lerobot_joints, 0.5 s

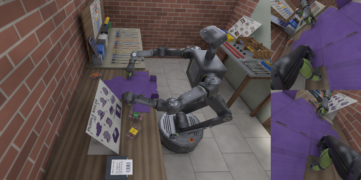R joints 71 32 -69 49 110 -68 -69, 613 -188 -1, 3 9 -99, 24 96 10, 28, tips 16 17 107, 16 77 108, 6 43 75, -9 41 66, -21 39 59. L joints 74 30 -76 51 113 -64 -65, 613 156 0, 2 -8 -100, -26 96 -9, 28, tips 16 -17 107, 16 -77 107, 6 -44 74, -10 -40 66, -21 -39 60. Torso joints 307. Base. Camera 561 972 905, 0 -73 -68, -100 -4 4
{"right_j1.pos": 71.0, "right_j2.pos": 31.6, "right_j3.pos": -68.9, "right_j4.pos": 49.5, "right_j5.pos": 110.0, "right_j6.pos": -68.2, "right_j7.pos": -69.3, "right_grip.pos": 29, "right_thumb_x.pos": 16.0, "right_thumb_y.pos": 17.3, "right_thumb_z.pos": 106.6, "right_index_x.pos": 16.0, "right_index_y.pos": 76.7, "right_index_z.pos": 107.6, "right_middle_x.pos": 6.1, "right_middle_y.pos": 43.4, "right_middle_z.pos": 74.6, "right_ring_x.pos": -9.5, "right_ring_y.pos": 40.5, "right_ring_z.pos": 66.0, "right_little_x.pos": -21.4, "right_little_y.pos": 39.4, "right_little_z.pos": 59.4, "left_j1.pos": 73.8, "left_j2.pos": 29.8, "left_j3.pos": -75.7, "left_j4.pos": 51.5, "left_j5.pos": 112.5, "left_j6.pos": -64.0, "left_j7.pos": -64.5, "left_grip.pos": 30, "left_thumb_x.pos": 15.8, "left_thumb_y.pos": -17.0, "left_thumb_z.pos": 106.8, "left_index_x.pos": 16.3, "left_index_y.pos": -77.1, "left_index_z.pos": 107.1, "left_middle_x.pos": 6.2, "left_middle_y.pos": -43.6, "left_middle_z.pos": 74.5, "left_ring_x.pos": -9.7, "left_ring_y.pos": -40.1, "left_ring_z.pos": 66.2, "left_little_x.pos": -21.5, "left_little_y.pos": -39.3, "left_little_z.pos": 59.8, "t1.pos": 306.6, "forward.pos": 0.0, "left.pos": 0.0, "turn_left.pos": 0.0}

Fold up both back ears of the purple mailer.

{"right_j1.pos": 70.7, "right_j2.pos": 30.8, "right_j3.pos": -68.8, "right_j4.pos": 48.6, "right_j5.pos": 109.7, "right_j6.pos": -67.9, "right_j7.pos": -69.6, "right_grip.pos": 30, "right_thumb_x.pos": 16.4, "right_thumb_y.pos": 17.1, "right_thumb_z.pos": 106.6, "right_index_x.pos": 16.2, "right_index_y.pos": 76.7, "right_index_z.pos": 107.6, "right_middle_x.pos": 6.1, "right_middle_y.pos": 43.4, "right_middle_z.pos": 74.7, "right_ring_x.pos": -9.5, "right_ring_y.pos": 40.6, "right_ring_z.pos": 65.2, "right_little_x.pos": -21.3, "right_little_y.pos": 39.4, "right_little_z.pos": 59.5, "left_j1.pos": 73.4, "left_j2.pos": 29.1, "left_j3.pos": -75.5, "left_j4.pos": 50.7, "left_j5.pos": 112.3, "left_j6.pos": -63.7, "left_j7.pos": -64.9, "left_grip.pos": 30, "left_thumb_x.pos": 15.9, "left_thumb_y.pos": -17.0, "left_thumb_z.pos": 106.8, "left_index_x.pos": 16.2, "left_index_y.pos": -77.4, "left_index_z.pos": 107.3, "left_middle_x.pos": 6.2, "left_middle_y.pos": -43.6, "left_middle_z.pos": 74.1, "left_ring_x.pos": -9.5, "left_ring_y.pos": -40.2, "left_ring_z.pos": 66.4, "left_little_x.pos": -21.3, "left_little_y.pos": -38.9, "left_little_z.pos": 59.6, "t1.pos": 306.4, "forward.pos": 0.0, "left.pos": 0.0, "turn_left.pos": 0.0}
